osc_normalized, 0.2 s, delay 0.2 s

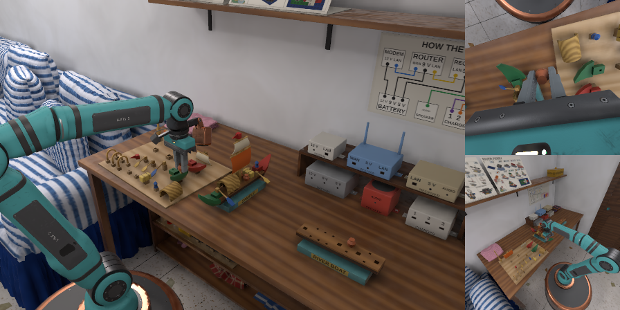R 385 -39 951, 0 1 -100, -2 100 1, 23. Base. Camera -299 -938 1609, 63 61 -48, 69 -73 -1

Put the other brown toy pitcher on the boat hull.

[0.032, -0.289, 0.013, 0.000, 0.000, 0.000, 1.00, 0.000, 0.000, 0.000]
